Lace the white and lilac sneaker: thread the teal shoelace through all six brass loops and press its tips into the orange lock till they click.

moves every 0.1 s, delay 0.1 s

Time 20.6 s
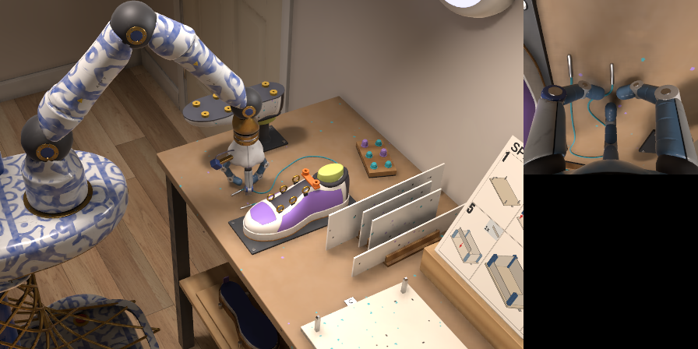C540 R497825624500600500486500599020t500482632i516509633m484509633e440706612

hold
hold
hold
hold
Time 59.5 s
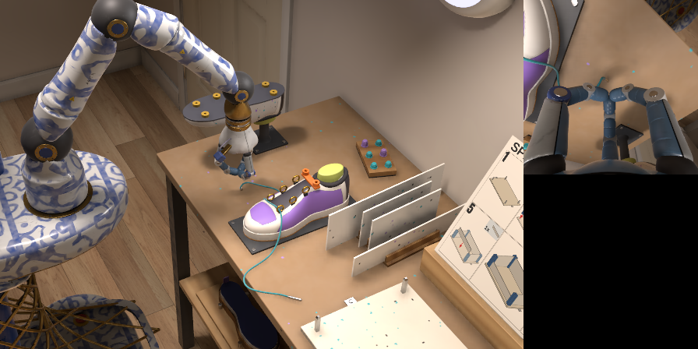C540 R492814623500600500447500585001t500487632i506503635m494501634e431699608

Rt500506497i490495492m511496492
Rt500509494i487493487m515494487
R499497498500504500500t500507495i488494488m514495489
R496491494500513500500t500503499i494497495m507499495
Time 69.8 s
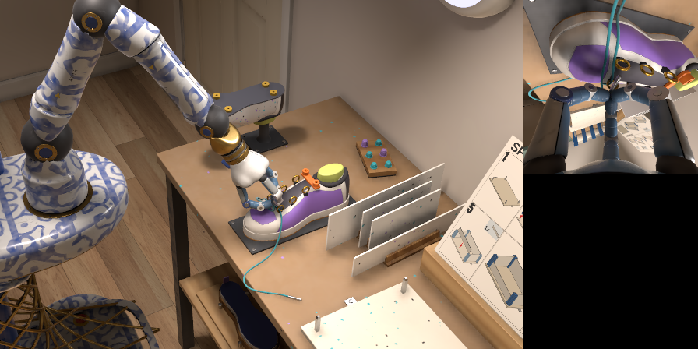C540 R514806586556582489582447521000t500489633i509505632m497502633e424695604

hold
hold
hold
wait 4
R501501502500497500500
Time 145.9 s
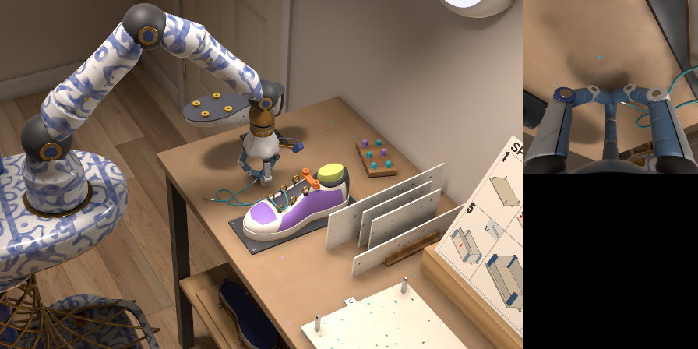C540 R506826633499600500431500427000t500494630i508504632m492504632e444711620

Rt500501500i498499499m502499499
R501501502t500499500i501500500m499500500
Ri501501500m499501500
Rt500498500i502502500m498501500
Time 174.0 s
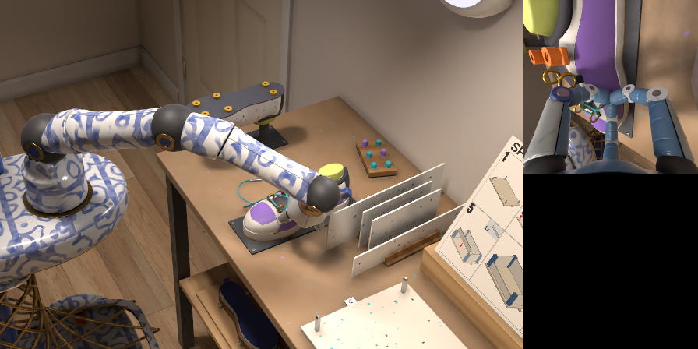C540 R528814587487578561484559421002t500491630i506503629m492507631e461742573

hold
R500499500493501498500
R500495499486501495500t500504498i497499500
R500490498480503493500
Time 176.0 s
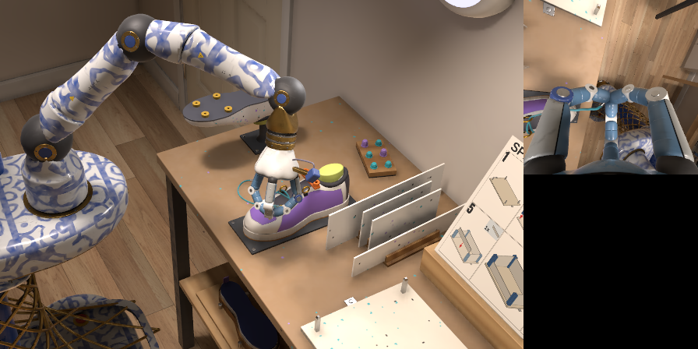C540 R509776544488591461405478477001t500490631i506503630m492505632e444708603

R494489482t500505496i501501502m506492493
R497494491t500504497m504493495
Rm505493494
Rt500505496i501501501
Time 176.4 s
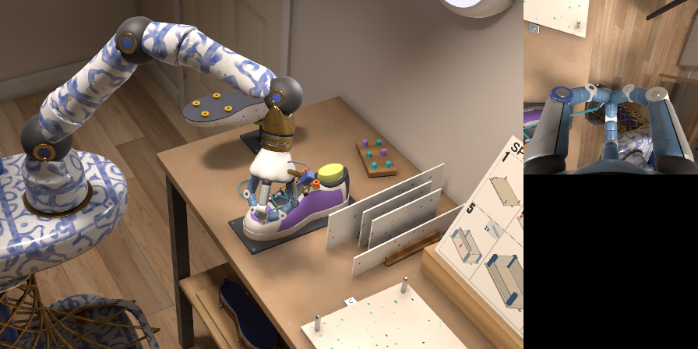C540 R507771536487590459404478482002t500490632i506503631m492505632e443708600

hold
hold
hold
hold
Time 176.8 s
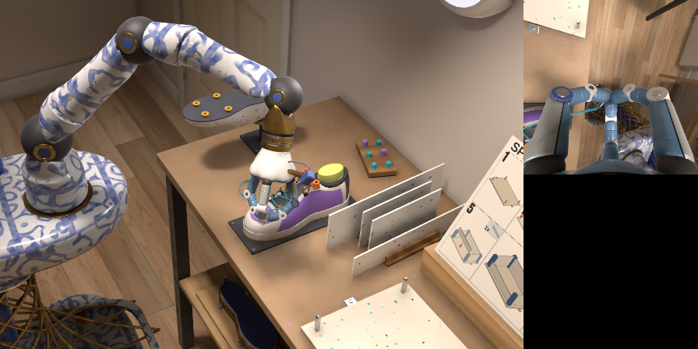C540 R507771536487590458404478482003t500490631i507504631m492505632e443708600

hold
hold
hold
hold
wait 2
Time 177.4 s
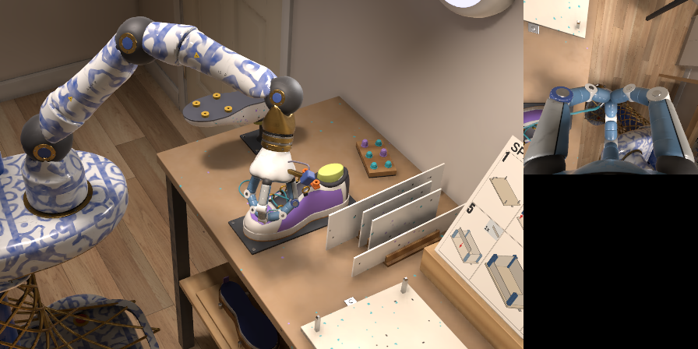C540 R507771536487590458404478482003t500490631i507504631m492505632e443708600

hold
hold
hold
hold
R501509505503491504500
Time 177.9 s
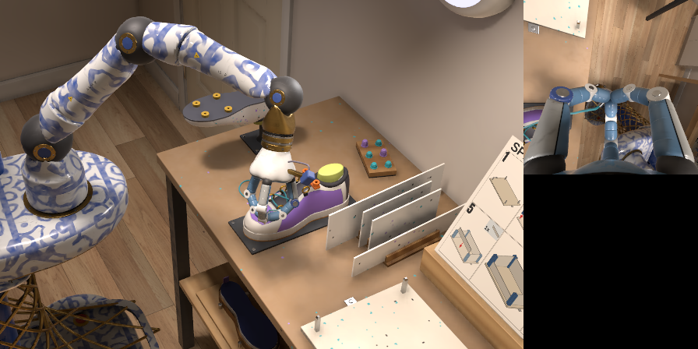C540 R507771536487590458404478482003t500490631i507504631m492505632e443708600

R502518511507480507500
R503526516511471509500
R504530519513466510500i500499500m506493493
R505534522514462510500t500506495i499499499m507492492
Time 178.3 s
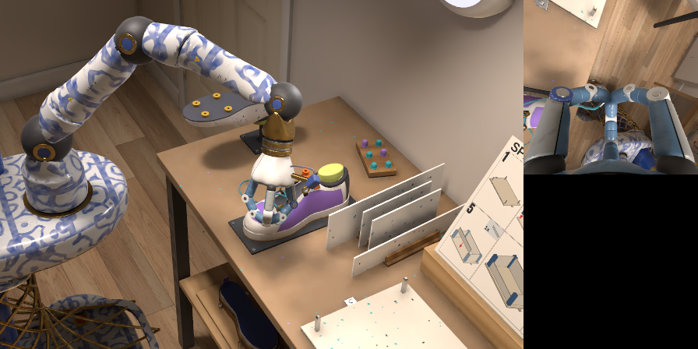C540 R508778540489592463414473457003t500490631i507504631m492505632e443707599

R505536523514460509500t500507495
R504536522513459507500
R505537520513460506500i499499500
R507539513514465503500t500506495
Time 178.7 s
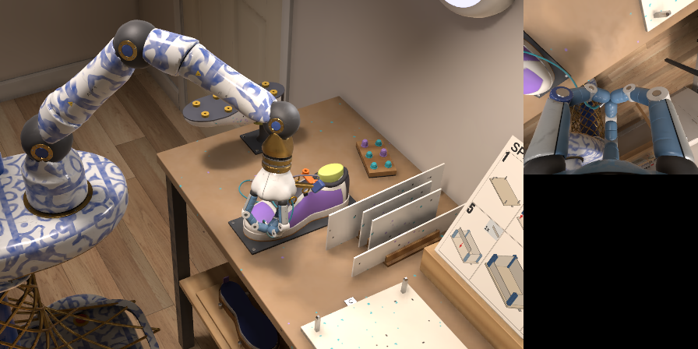C540 R510793550493597476456475414002t500490631i507504631m492505632e443708596

R509541504514472500500
R511540492513481498500e511519467
R513539484511489497500
R514536479508495497500
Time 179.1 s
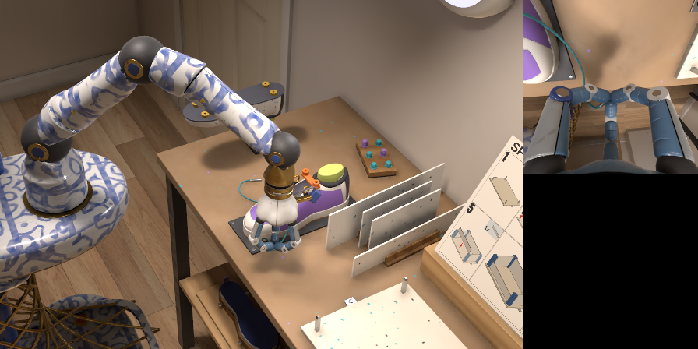C540 R513810553497600492496492400002t500490631i507504631m492505632e447713586

R515532479
R514526480502500498500
R512520483
R509513486
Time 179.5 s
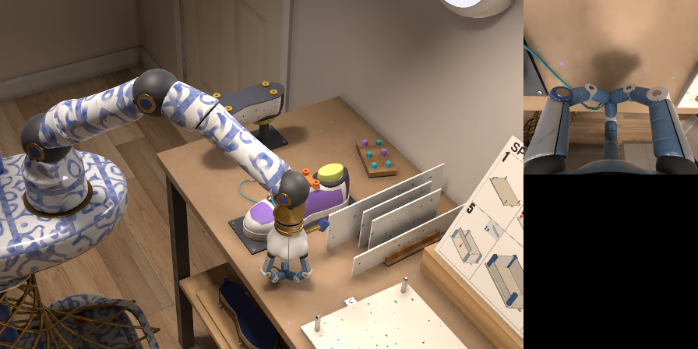C540 R520823545499600500501500400002t500490631i507504631m492505632e454725577

R507507490t500505496m505494494
R504503494t500502499i500499500m502498498
Rt500499500i501500500m499500500
R500500499499500500500t500498500i501501500m499501500
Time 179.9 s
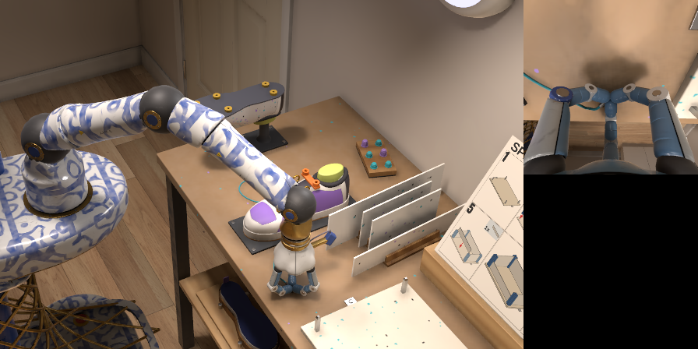C540 R523827541500600501501501400003t500490631i507504631m492505632e456731573

Rt500498500i502502500m498501500
Rt500497500i503502500m497501500
Rt500494500i506504500m494503500
Ri506503501
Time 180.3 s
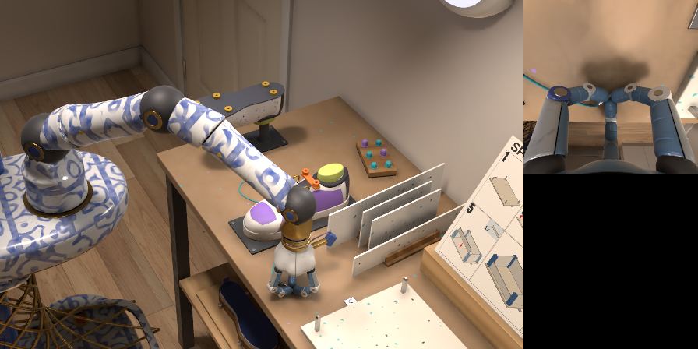C540 R523828540500600500501500400007t500488631i509505631m490506632e456731574

Rt500496501m496502501
Ri503502501m498501501
hold
Ri501501501
hold
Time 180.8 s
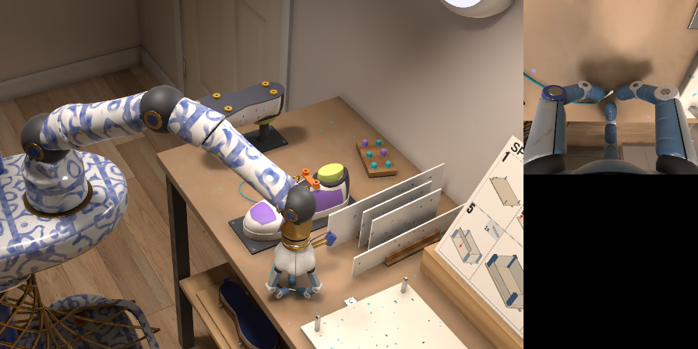C540 R523827540500600500501500400019t500482632i515509632m485509633e456731574

hold
R499493501500503500500
R498486501500508500500
R496483502500515500500
R494484503500522500500
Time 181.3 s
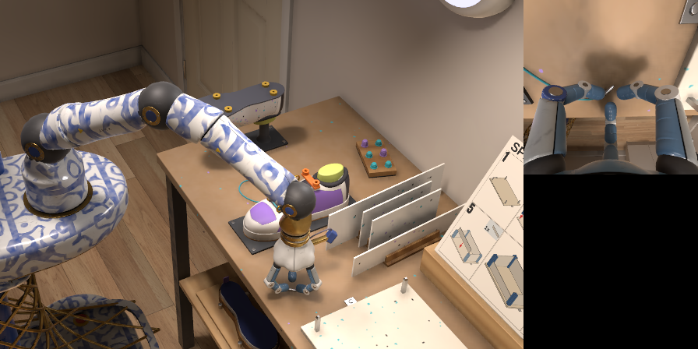C540 R522824541500600500493500400020t500482632i516509633m485509633e456729574

R492487505500529500500
R490490505500532500500
R491493505501529500500
R493494503500524500500
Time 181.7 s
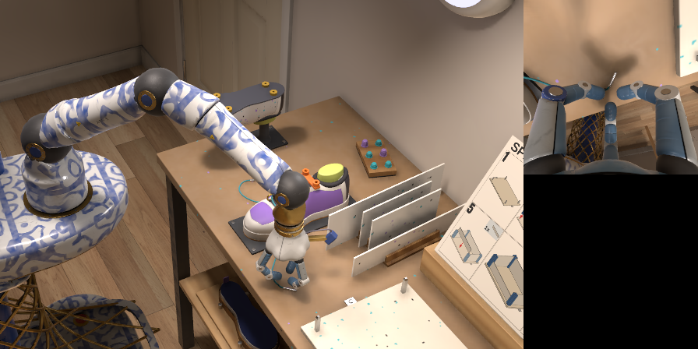C540 R519819542500600500453500412020t500482632i516509633m485509633e454724579

R496497501500514501500
hold
R500500500
hold
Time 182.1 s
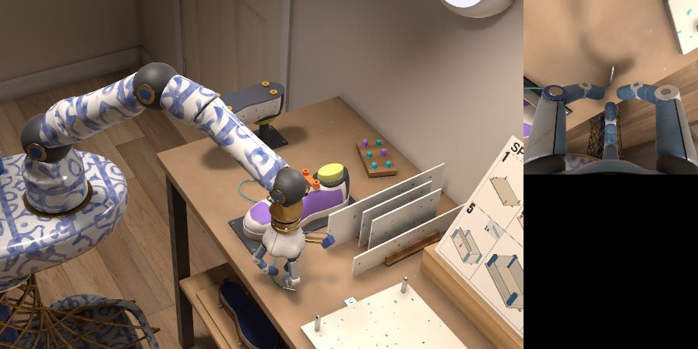C540 R517818543499600500439500421020t500482632i516509633m485509633e453722581

hold
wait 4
R500507499500495499500
R501515499500490499500
R502520498500488500500
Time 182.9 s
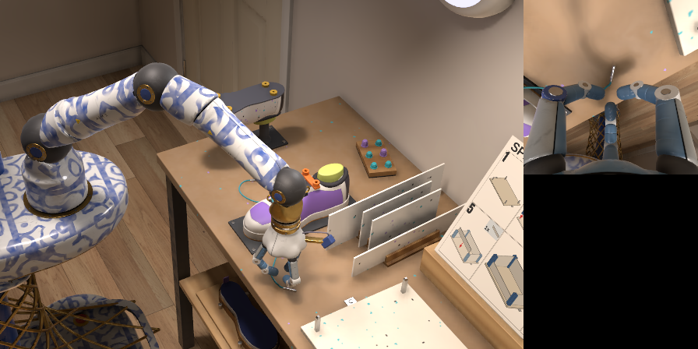C540 R517819543500600500441500419020t500482632i516509633m485509633e453723580

R502520498500489500500
R501516499500493499500
R500513500500496500500
R500509500
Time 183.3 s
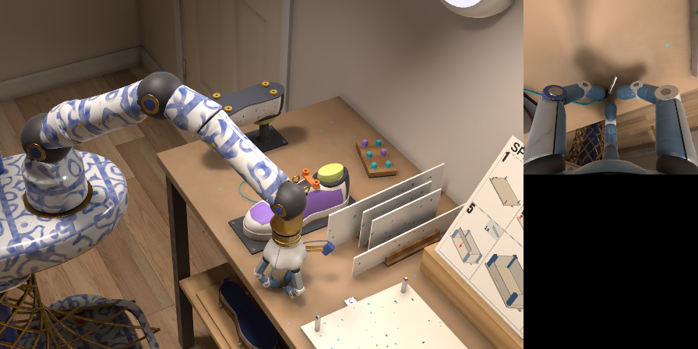C540 R518827542500600500454500411020t500482632i516509633m485509633e455726578

R501506500
R500503500
hold
R500503500m499501501
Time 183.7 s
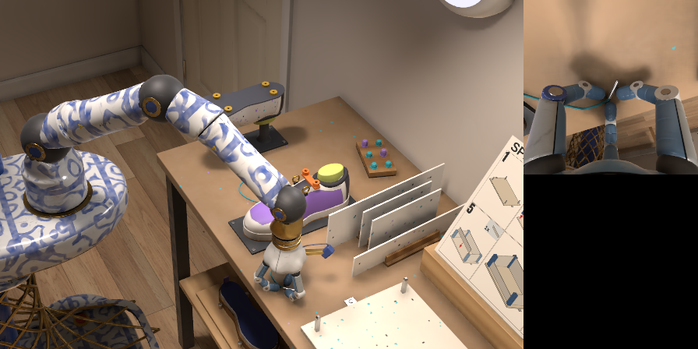C540 R518829542500600500455500411019t500482632i515509632m485508632e456728578

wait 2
R500501500500502500500i501500501
R500500500500504500500t500499501
Rm499501501
R500502500
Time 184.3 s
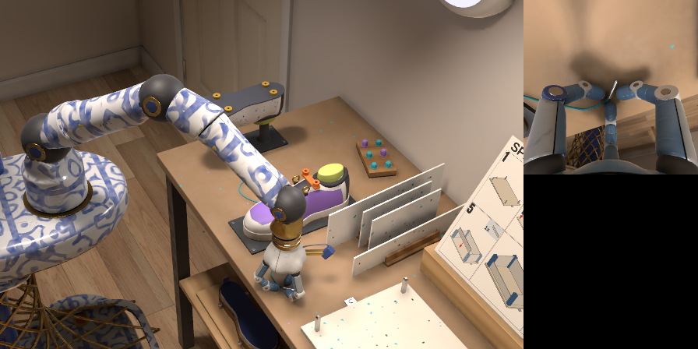C540 R518829542500600500452500412020t500482632i515509632m485509632e456728578

hold
Rt500505500i496498500m504498500
hold
hold
Rt500504500i496498500m504498500
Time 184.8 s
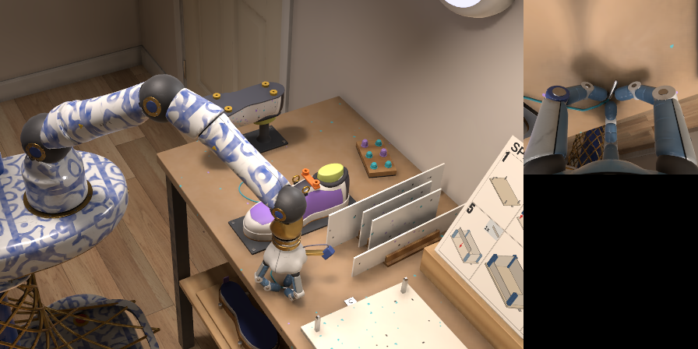C540 R518829542500600500452500412013t500486632i513507632m488507632e456728578

Rt500504501i496498501m504498501
Rm503498501
Rt500499501i499499501m504498501
Ri501500500m504497500
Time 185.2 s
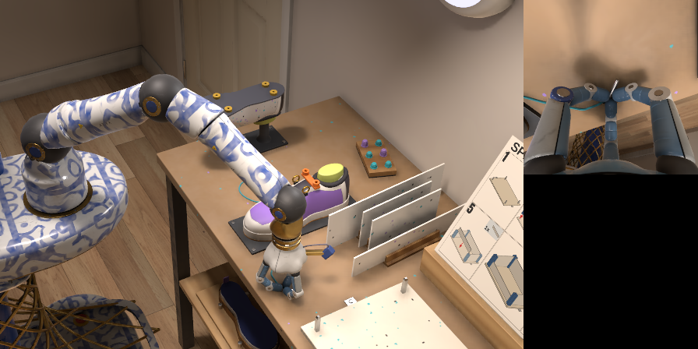C540 R518829542500600500452500412006t500490633i510506633m490506633e456728578

Rm505497500
Rt500499500m505497500
Rm504497500
Rm504497500
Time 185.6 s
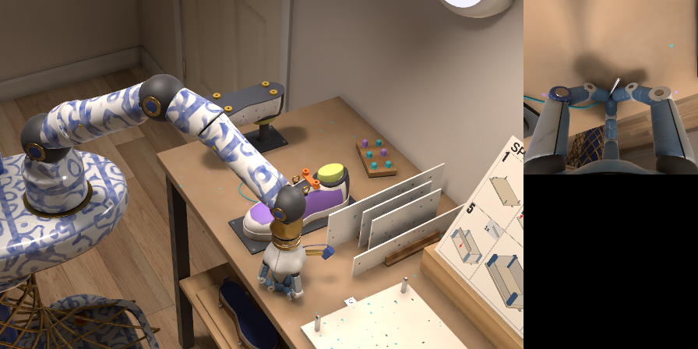C540 R518829542500600500452500412004t500488633i510506632m495503633e456728578

R500502500m504497500
Rt500502499i497499498m502498498
Rt500505497i493497496m505497495
Rt500506497m506497495
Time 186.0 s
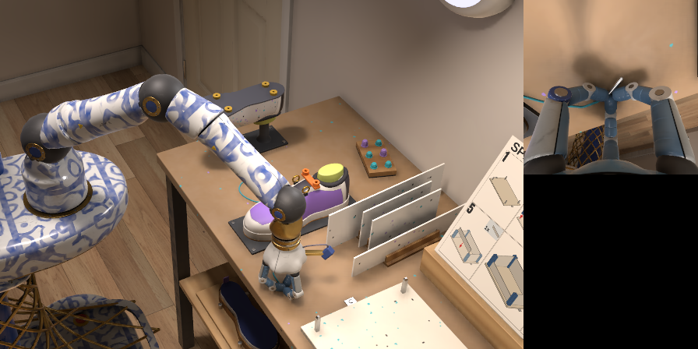C540 R518829542500600500452500412002t500488632i510505632m497502632e456728578

R500494500i493496496m506496495
R500480500i494497497m505497496
R500468500t500503499i496498498m504497497
R500463500t500503498
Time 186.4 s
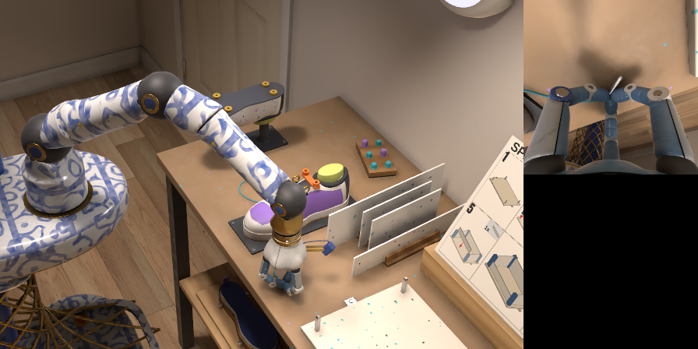C540 R518824542500600500452500412001t500489632i508505632m497503632e455726579

R500472500
R500486500
R500496500
hold
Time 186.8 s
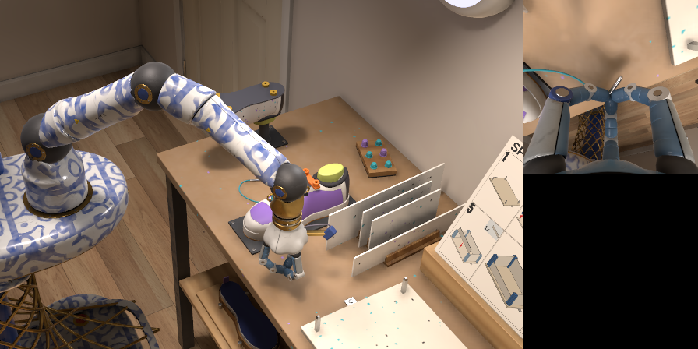C540 R518814542500600500452500412001t500489632i509505632m497503633e452722580

hold
hold
hold
hold
